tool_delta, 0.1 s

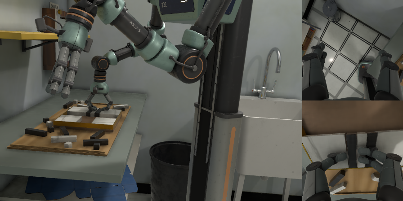R -234 368 1317, 0 100 0, -100 0 5, 24, tips 0 -21 129, 12 20 130, -12 20 131. L -203 121 593, -26 92 -29, -45 16 88, 126, tips 0 75 145, 12 -74 147, -12 -74 147. Base. Camera 410, 1 22 97, 100 -6 0

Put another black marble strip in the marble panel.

R500500494500500502501t500500500i500500500m500500500 L500500500 B500500500
